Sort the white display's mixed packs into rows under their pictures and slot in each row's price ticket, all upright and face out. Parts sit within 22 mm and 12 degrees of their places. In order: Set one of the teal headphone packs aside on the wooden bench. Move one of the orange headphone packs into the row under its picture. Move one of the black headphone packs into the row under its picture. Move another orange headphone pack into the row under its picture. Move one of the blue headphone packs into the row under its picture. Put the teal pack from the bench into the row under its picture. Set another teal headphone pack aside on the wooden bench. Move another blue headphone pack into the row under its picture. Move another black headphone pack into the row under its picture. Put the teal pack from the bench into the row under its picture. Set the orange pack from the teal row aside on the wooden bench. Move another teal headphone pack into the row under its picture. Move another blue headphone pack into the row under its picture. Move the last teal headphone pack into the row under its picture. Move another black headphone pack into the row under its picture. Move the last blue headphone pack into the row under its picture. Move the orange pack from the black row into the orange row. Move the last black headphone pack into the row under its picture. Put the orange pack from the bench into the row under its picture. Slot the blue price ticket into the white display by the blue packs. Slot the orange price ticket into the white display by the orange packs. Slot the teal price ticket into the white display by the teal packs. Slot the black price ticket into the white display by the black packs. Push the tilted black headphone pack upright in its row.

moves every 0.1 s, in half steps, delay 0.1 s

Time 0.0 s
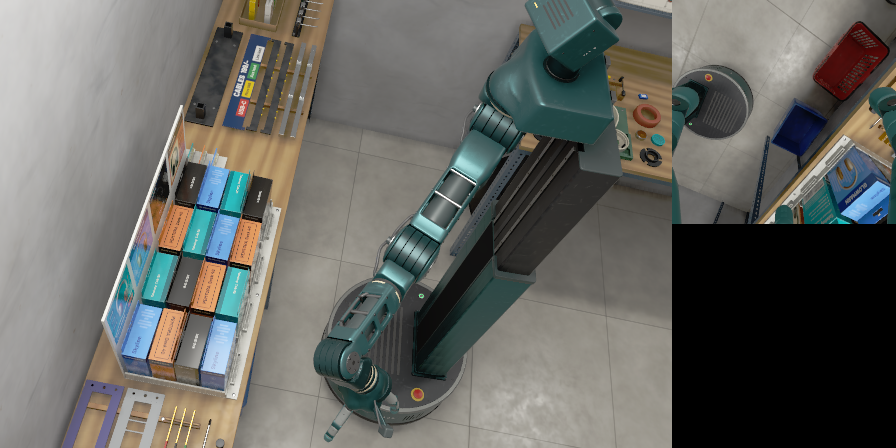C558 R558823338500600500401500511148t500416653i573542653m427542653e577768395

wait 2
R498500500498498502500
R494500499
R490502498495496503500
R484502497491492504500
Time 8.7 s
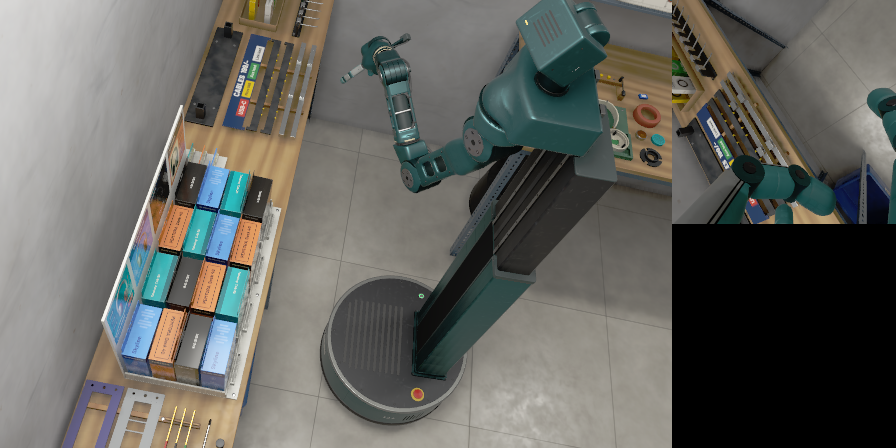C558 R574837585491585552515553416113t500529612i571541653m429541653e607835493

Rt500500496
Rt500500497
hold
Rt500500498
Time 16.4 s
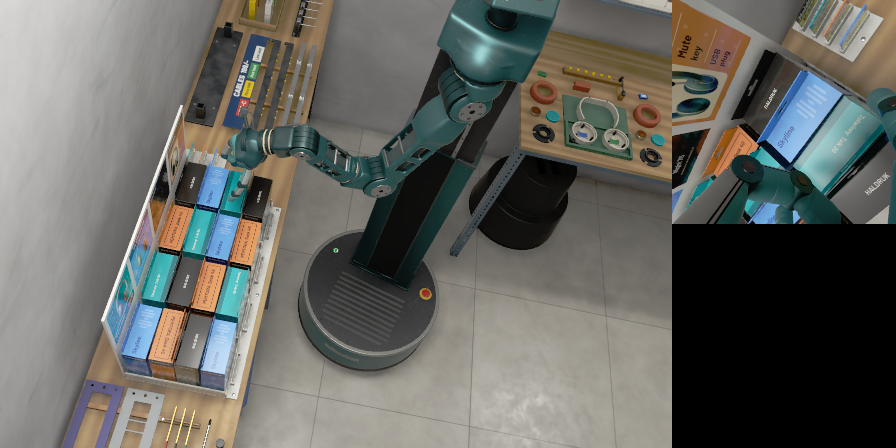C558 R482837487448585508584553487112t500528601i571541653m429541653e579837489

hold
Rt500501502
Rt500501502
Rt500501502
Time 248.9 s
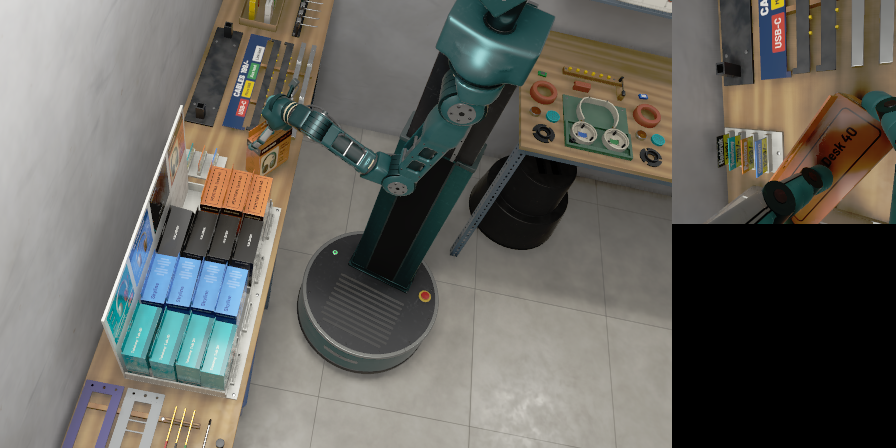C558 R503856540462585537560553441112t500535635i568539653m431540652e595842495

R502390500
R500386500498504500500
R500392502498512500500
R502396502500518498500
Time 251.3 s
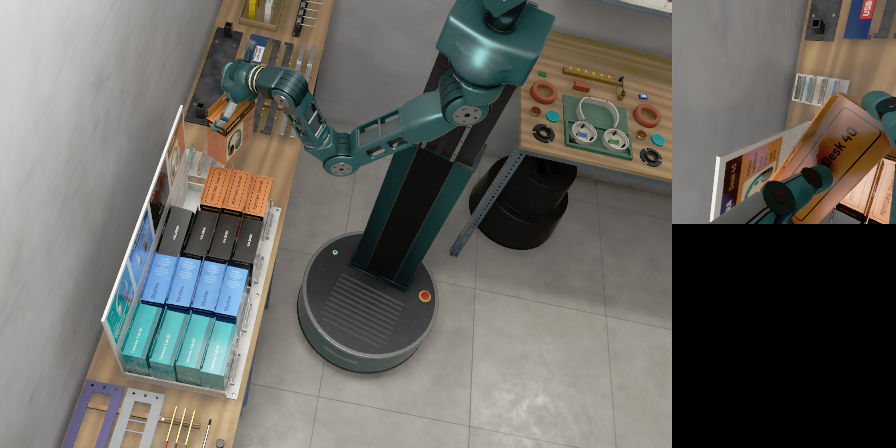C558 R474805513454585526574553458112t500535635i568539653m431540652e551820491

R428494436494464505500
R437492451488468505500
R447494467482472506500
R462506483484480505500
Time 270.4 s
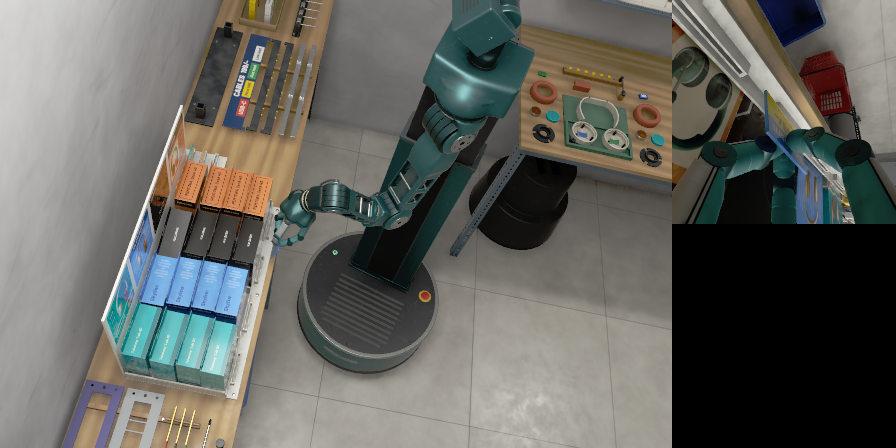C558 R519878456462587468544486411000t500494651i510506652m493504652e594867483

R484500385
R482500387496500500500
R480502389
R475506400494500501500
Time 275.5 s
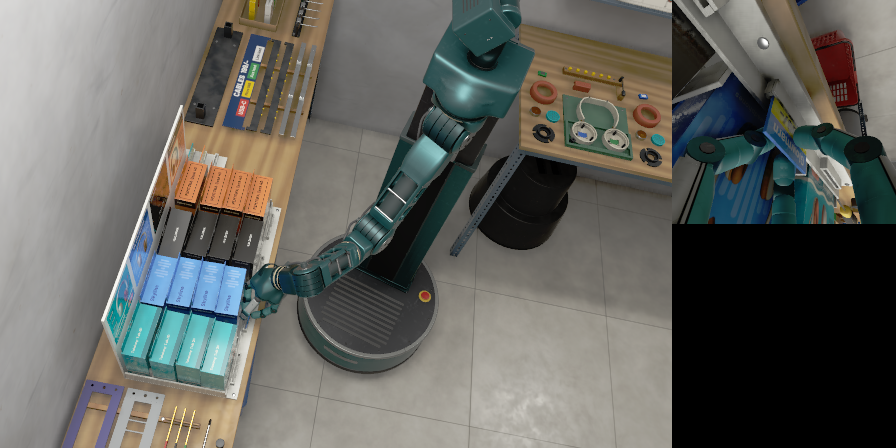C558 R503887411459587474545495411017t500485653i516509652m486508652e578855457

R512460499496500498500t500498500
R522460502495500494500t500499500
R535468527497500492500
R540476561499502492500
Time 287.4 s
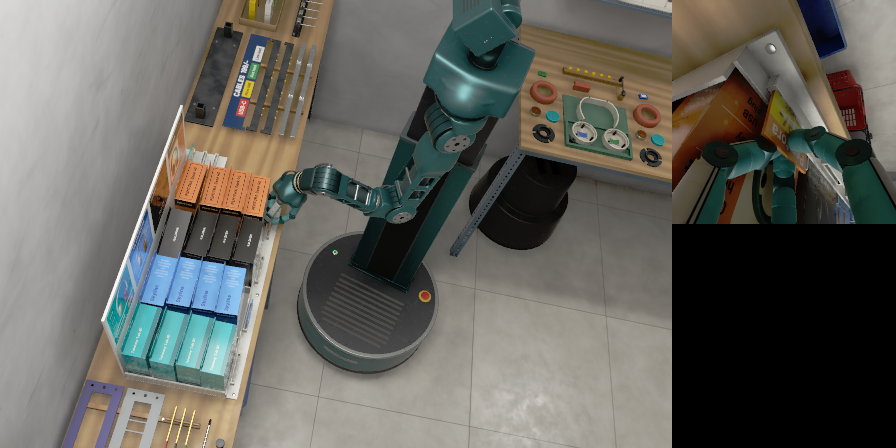C558 R514886481459588474544494410001t500494652i510506652m493504652e600869490

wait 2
Rt500505497i493496496m507496496
R498502500t500499500i499500500m501500500
R500500500i501500500m499500500
Rt500498500i501501500m499501500
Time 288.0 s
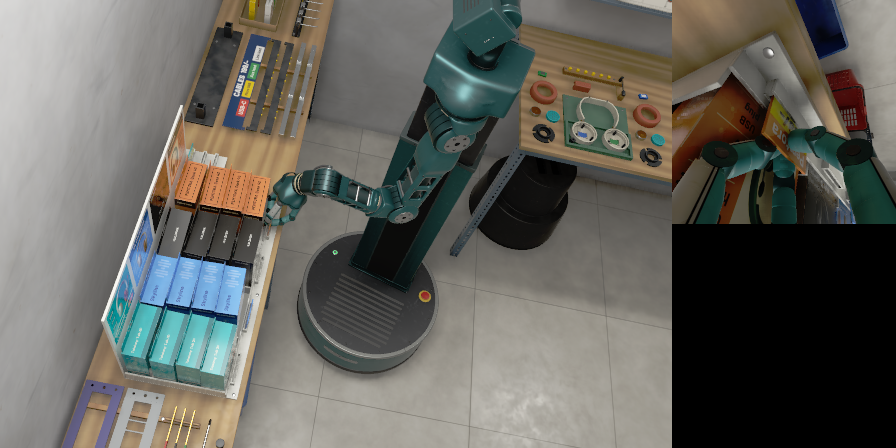C558 R513887481459587474544494410002t500493652i511506652m493504653e601869490

R502500498t500498500i501501500m498501500
Rt500497500i502501500m498501500
Rt500493500i505503500m494504499
Ri505503500m493504499
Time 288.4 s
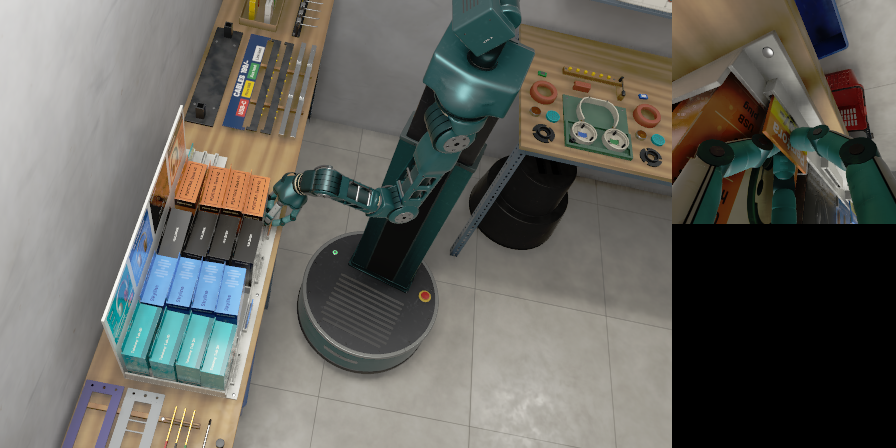C558 R514887480458587474544494410007t500490652i513508652m491505653e602869490

Rt500494500i503502500m496503500
Rt500496500i499500500
Ri497498500
R500494500t500495500i499500500m498501500
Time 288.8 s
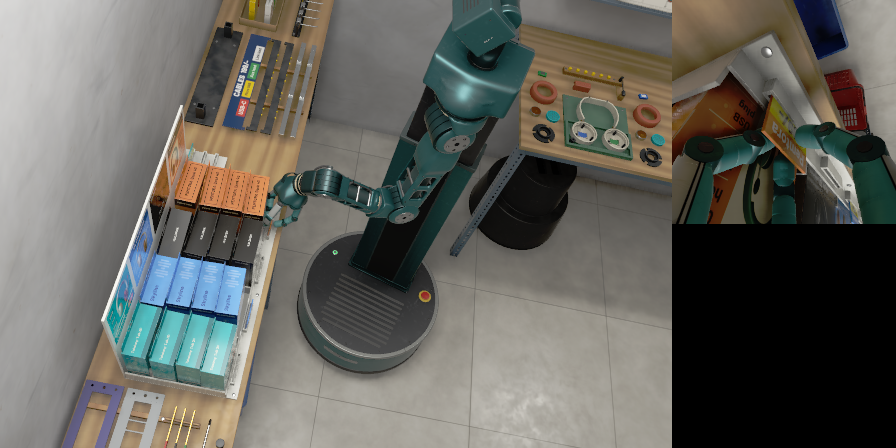C558 R514887480458587474544495410018t500484652i517510652m486508652e602869490

R500478500498500500500t500495501
R504464500496500498500
R514460499496500496500
R527464514495500494500
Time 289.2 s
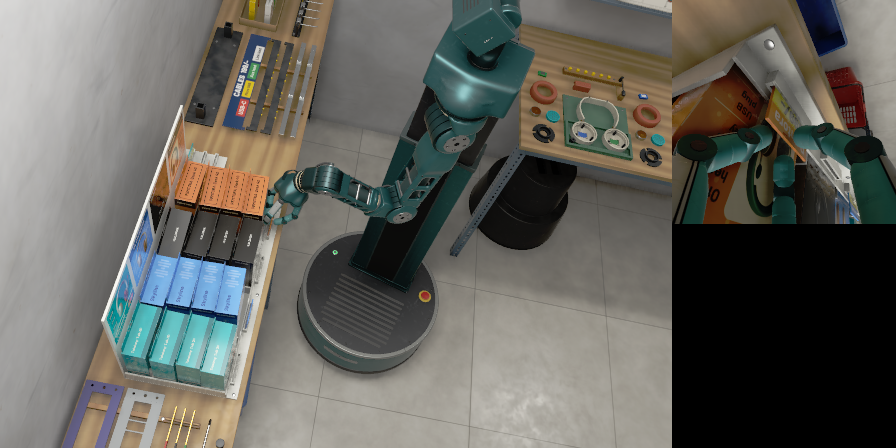C558 R514883480459587473544493410022t500479653i516509652m484509652e600869490

R538470543497498494500t500502500
R541480575499498494500
R533492597500500496500
R518498611t500501500
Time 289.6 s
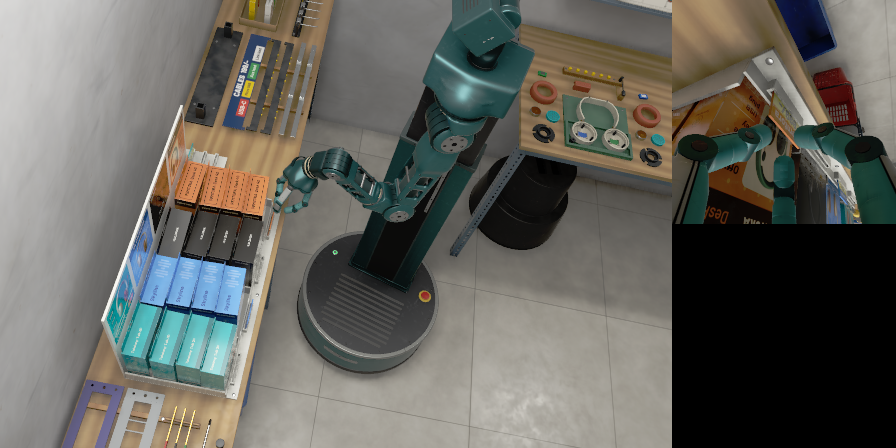C558 R521877488462588471544490411022t500480653i516509652m484509652e600869491

R506500614
R486500610
R456500596
R424498575
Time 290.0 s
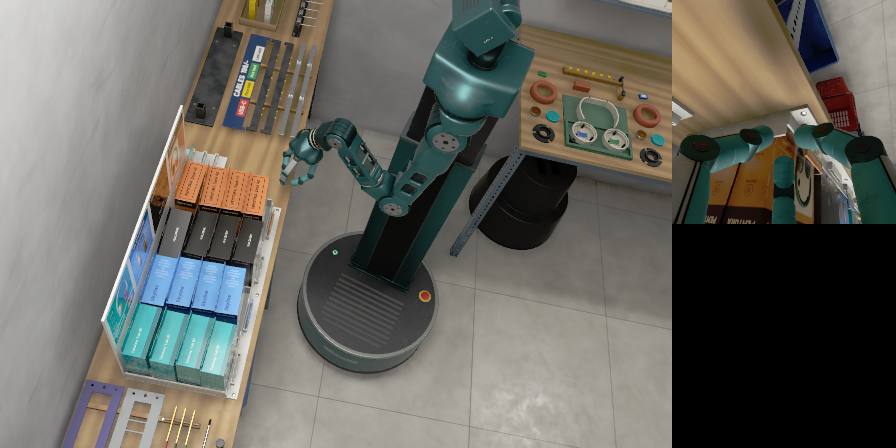C558 R523877509463588470544489411021t500481653i516509652m484509652e598868496

R402498549
R388500528
R383498518
R383498514
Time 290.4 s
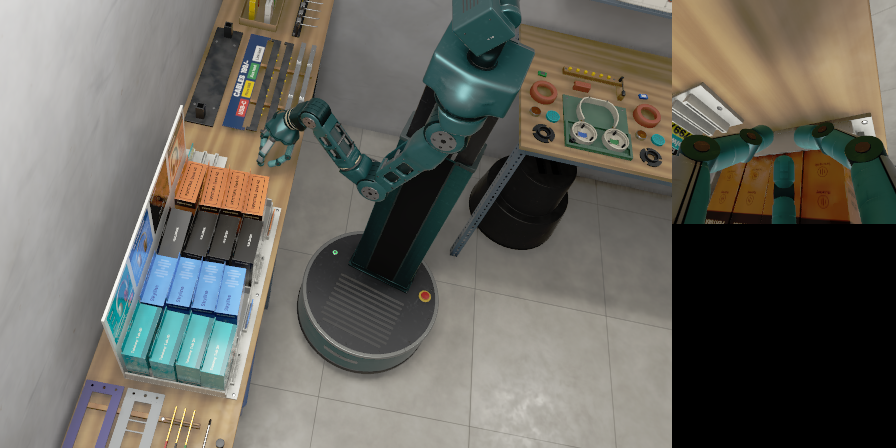C558 R504877524463588470544489411021t500481653i516509652m484509652e582863504

R385498514
R385498514
R385498514
R385500514
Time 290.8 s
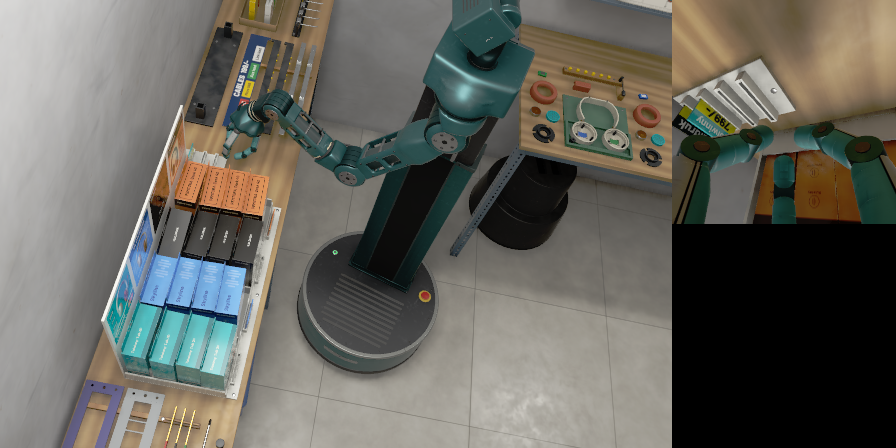C558 R480876527463588470544488411021t500481653i516509652m484509652e564853509

R389502514
R407510510
R436520506
R464522501
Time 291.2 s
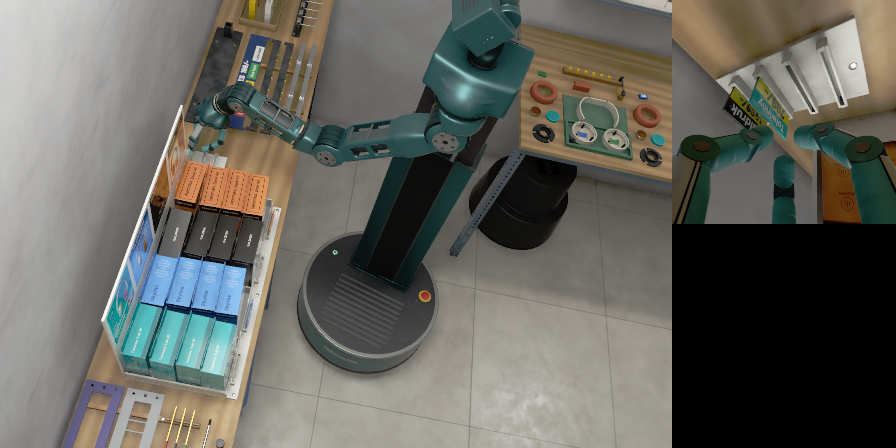C558 R457877531464588470544488411021t500481653i516509652m484509652e548838512

R484514497
hold
hold
hold
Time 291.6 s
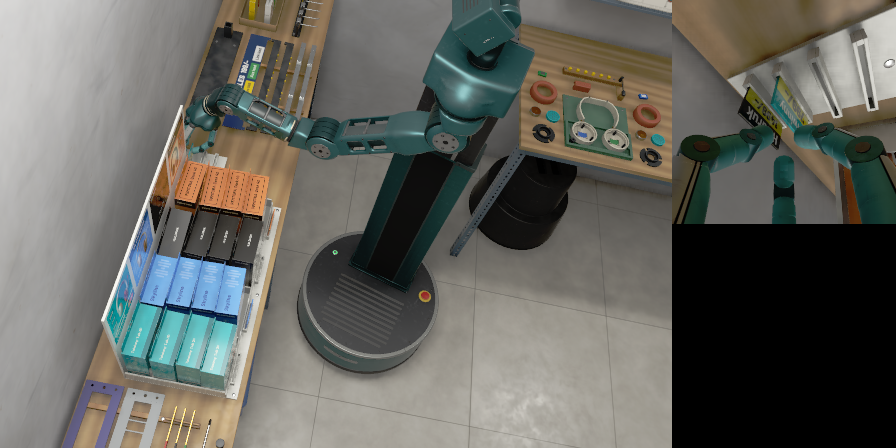C558 R452880531463588471544489411021t500481653i516509652m484509652e544833513

hold
R502514500
R502526500
R502534500
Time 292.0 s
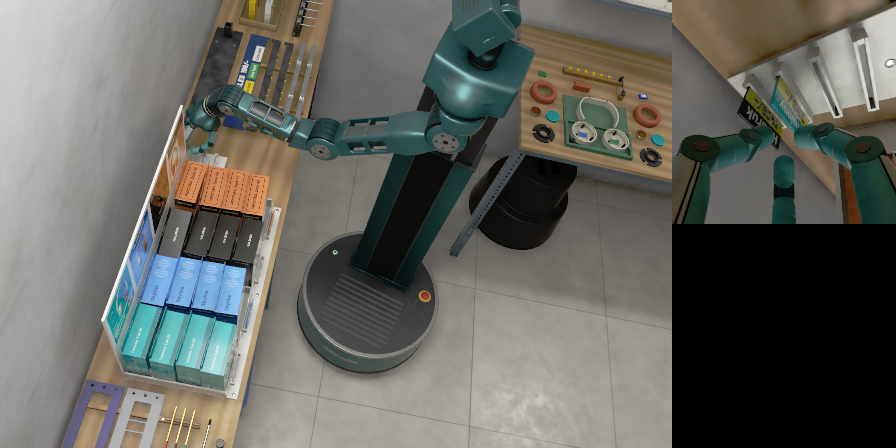C558 R452881531463588471544489411021t500481653i516509652m484509652e545834513

R500530500
R500520500
hold
hold
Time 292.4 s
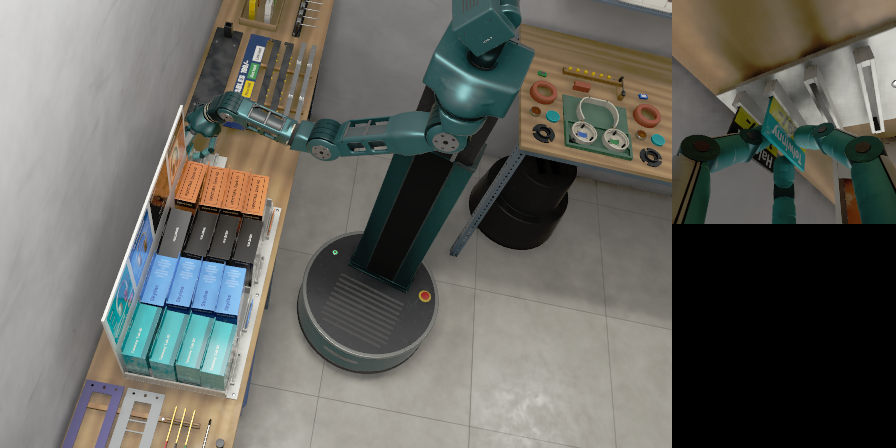C558 R453887531463588471544489411021t500481653i516509652m484509652e545834512

hold
Rt500506500i496498500m504498500
hold
Rt500506500i496497500m504498500
Rt500506500i495497500m504497500
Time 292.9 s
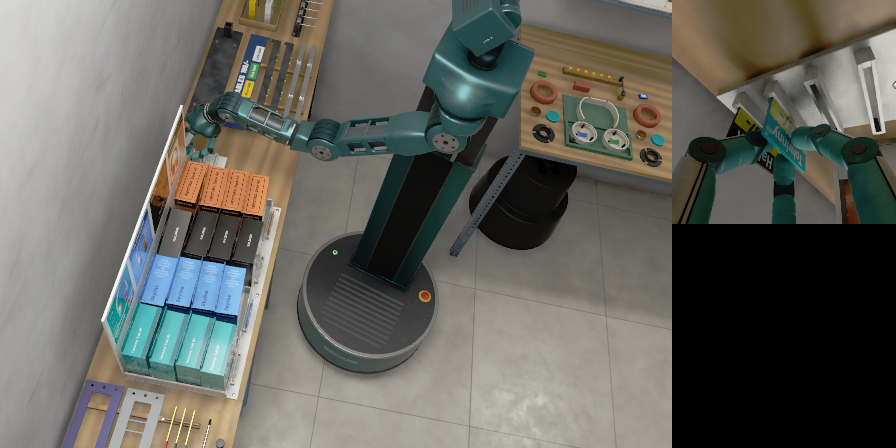C558 R453887531463588471544489411014t500486653i513508653m487508652e545834512

Rt500506500m504498500
Rt500506500i495497500m505497500
Rt500506499i500500499m505497499
Rt500500499m506497499
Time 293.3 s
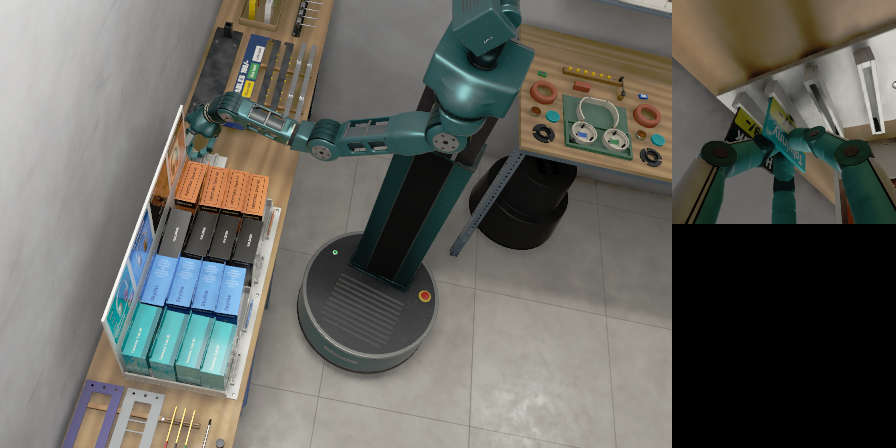C558 R453887531463588471544489411006t500491653i511506654m489506653e545834512

R500500500m506497499
Rt500505497i491495496m505497497
Rt500510496i487492494m510494493
Rt500513494i483490491m513492490
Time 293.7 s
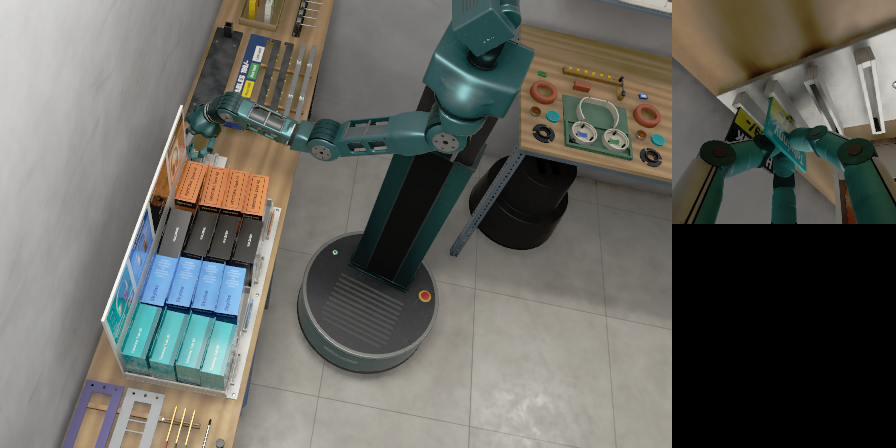C558 R453887531463588471544489411003t500493652i511507653m493504653e545834512

hold
hold
R500488500
R500478500
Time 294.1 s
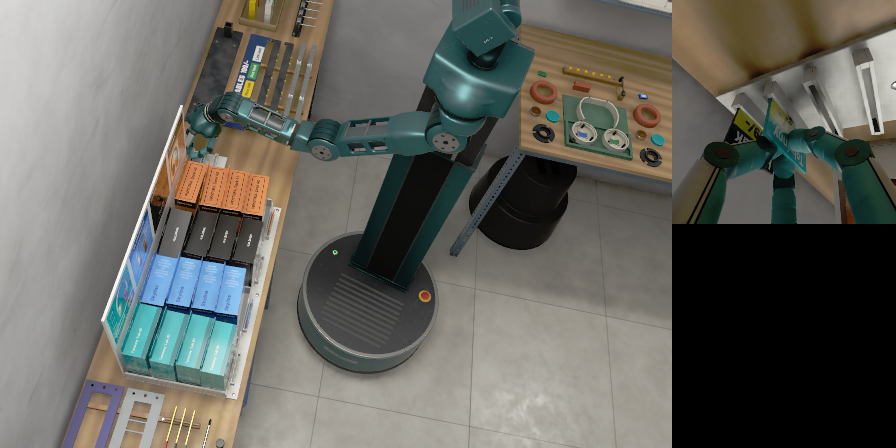C558 R453887531463588471544489411001t500494652i510506653m493504652e545834512

R498468500
R498464500
R498464500
R502474500
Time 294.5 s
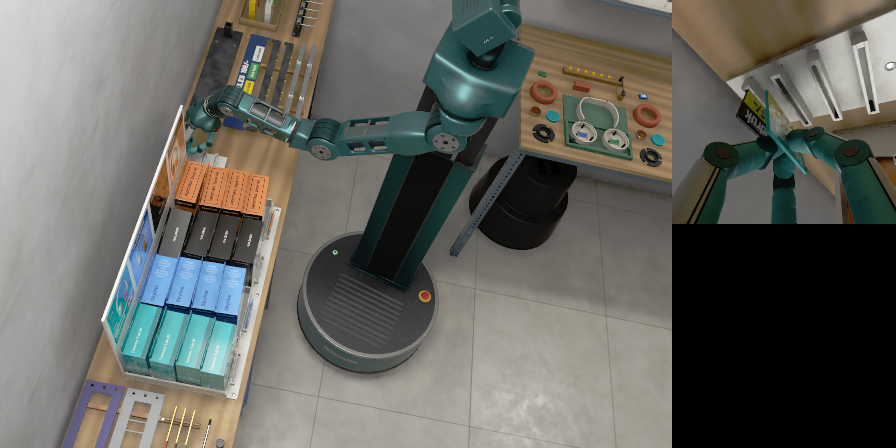C558 R453880531463588471544489411000t500494652i510506653m493504652e545834513

R502486500
hold
hold
R518500496
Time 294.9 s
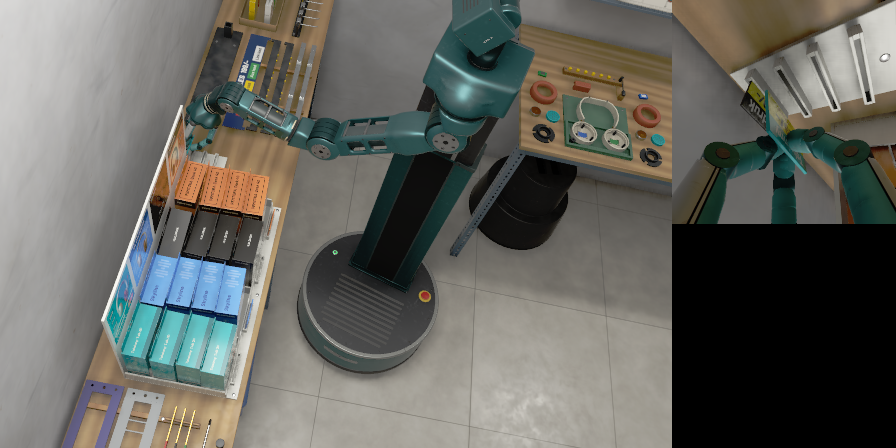C558 R453878531463588471544489411000t500494652i510506653m493504652e545834513

R539500492
R567500490
R589500486
R605500483
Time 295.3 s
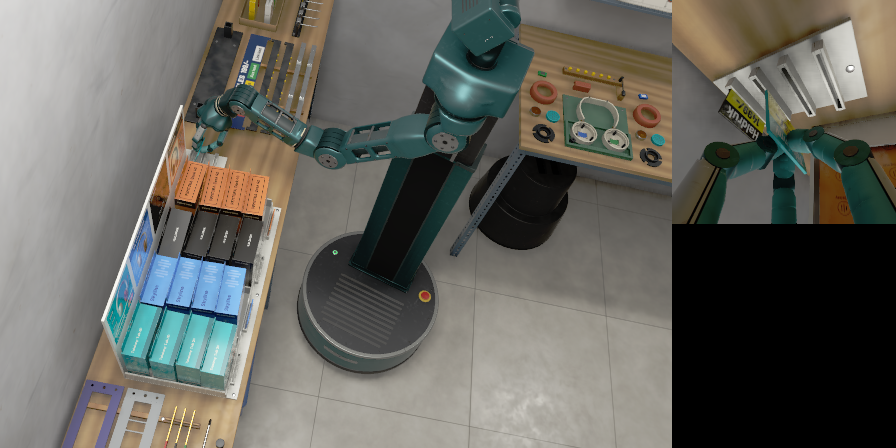C558 R463878530462588471544490411000t500494652i510506653m493504652e551841511

R609500482
R609500482
R611502482
R611502482
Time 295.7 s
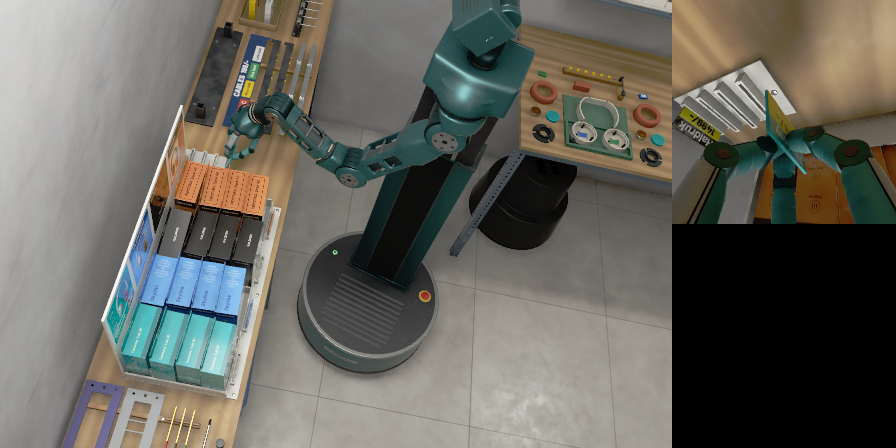C558 R485877526462588472544490411000t500494652i510506653m493504652e567856508

R611502484
R611500484
R609500478
R601502465
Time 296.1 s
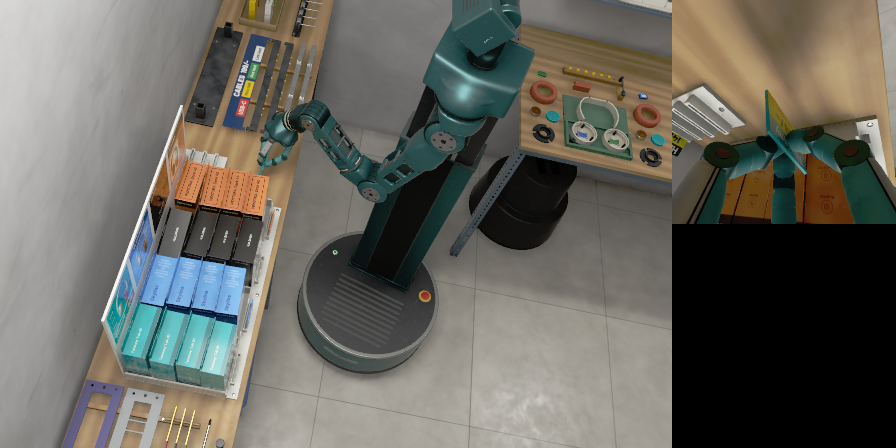C558 R509878523462588472544490411000t500494652i510506653m493504652e584864503

R592502448
R565502422498498498500
R534500403
R505502393
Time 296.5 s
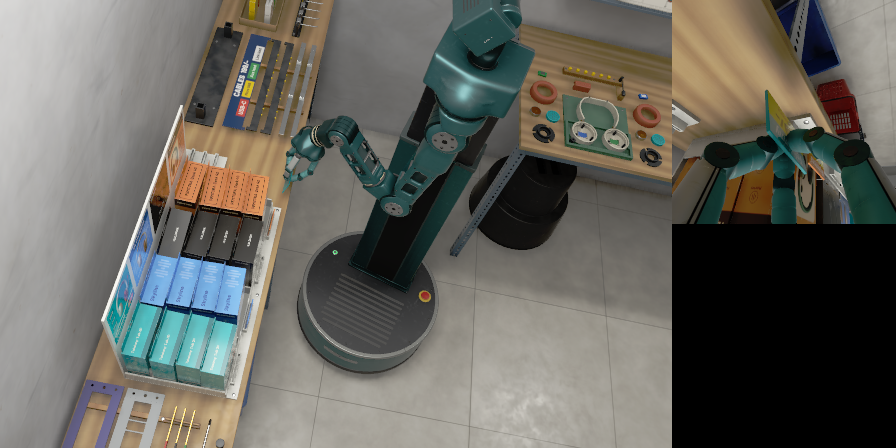C558 R525878512462588471544490411000t500494652i510506653m493504652e600869496

R488502391498500498500
R482502389
R482500389496500500500
R484500391
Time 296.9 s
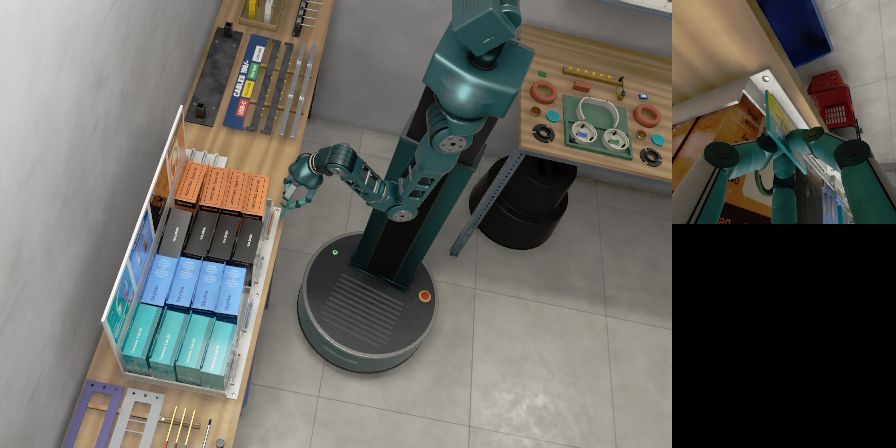C558 R523878487463588471544489411000t500494652i510506653m493504652e602869492

R484500391
R482500389496498500500
R482500389
R482500389
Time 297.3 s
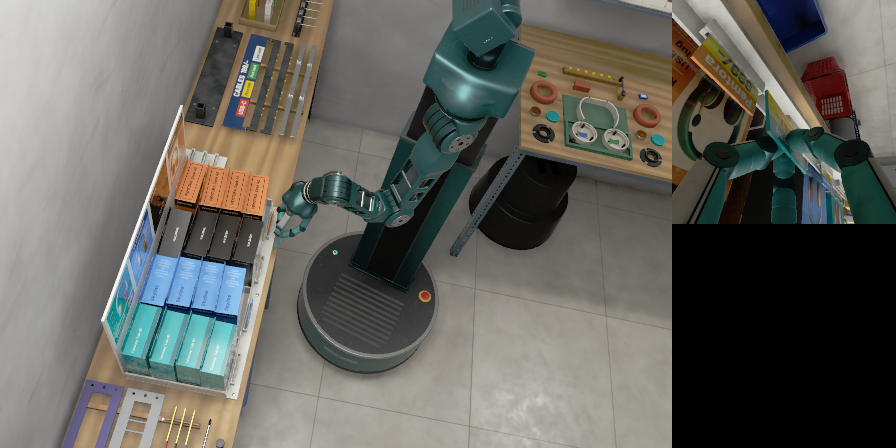C558 R520878463462587469544487411000t500494652i510506653m493504652e597868486

R484500391498500500500
R484500391
R484500391496500500500
R482500391
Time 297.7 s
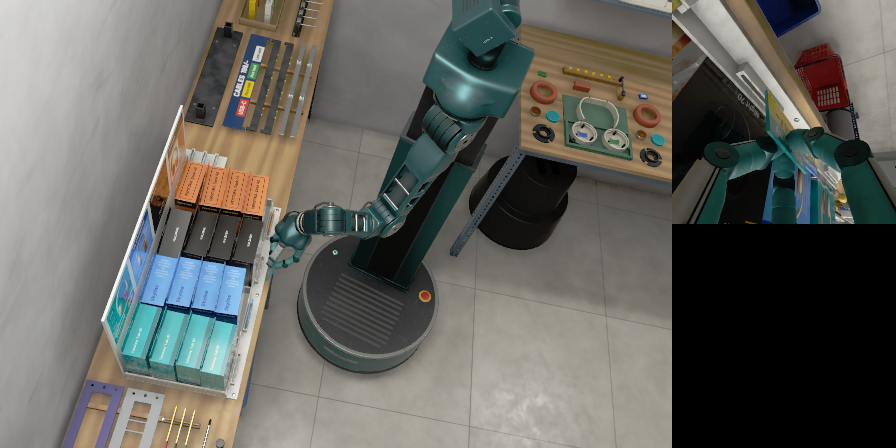C558 R516878440462587468544487411000t500494652i510506653m493504652e589865476

R482500391
R484500391498498500500
R484498391
R484498391496500500500
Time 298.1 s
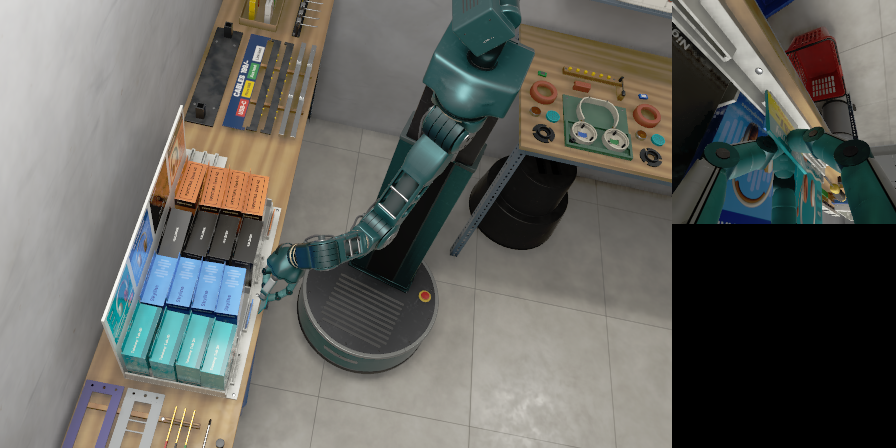C558 R513878417462587467544486411000t500494652i510506653m493504652e583860463

R482500391
R482500391
R482500393498498500500
R475506404494500501500
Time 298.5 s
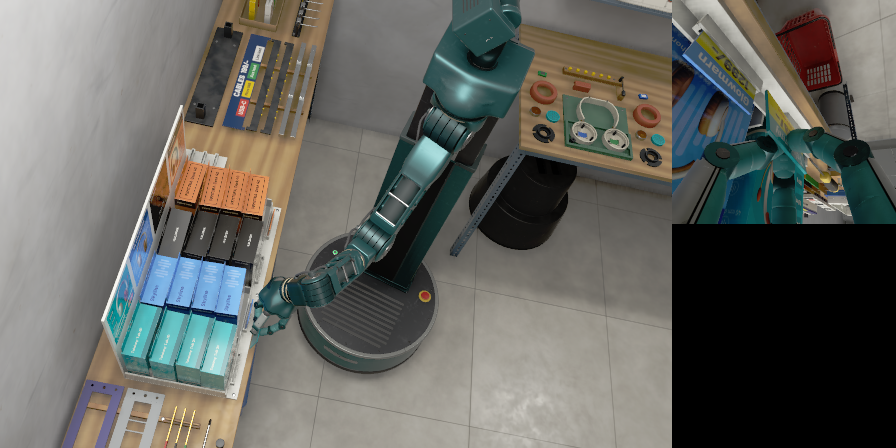C558 R510878397462586466544485411000t500494652i510506653m493504652e577850449

R469512418492500501500
R469512441492500501500
R473510462492500501500
R482508483
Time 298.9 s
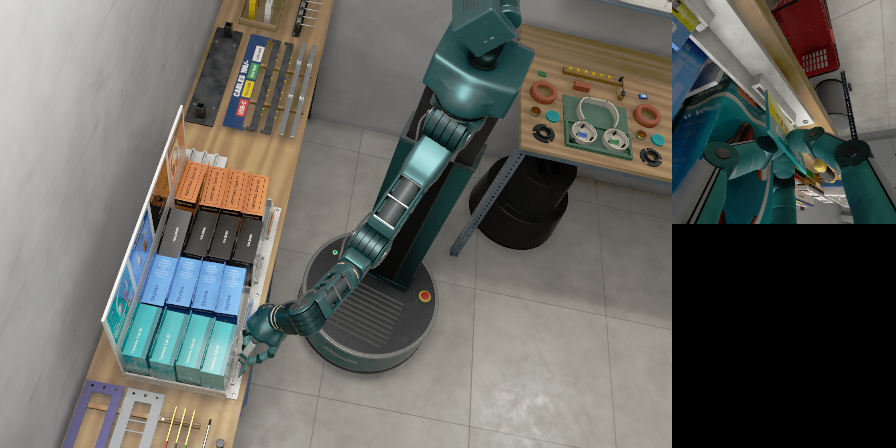C558 R503880378462584462544481412000t500494652i510506653m493504652e572838438

hold
hold
hold
R498502502502496500500
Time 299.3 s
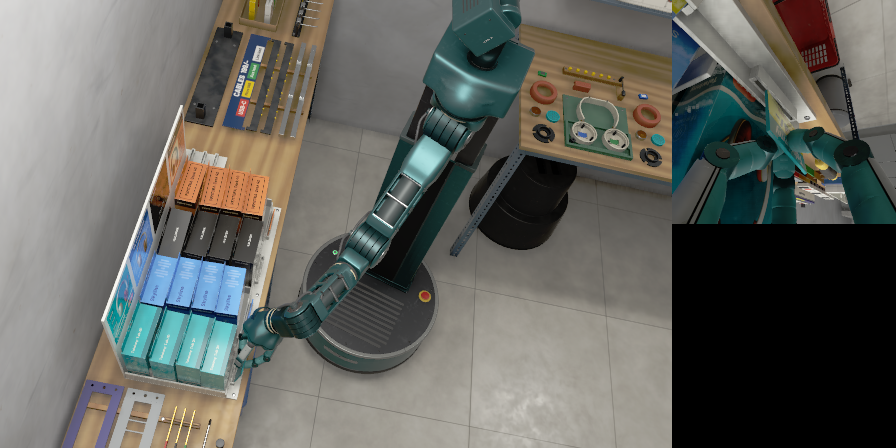C558 R502881376461584461544479413000t500494652i510506653m493504652e570835437

R496504504504494500500
R494506505
R494508503
R494508501
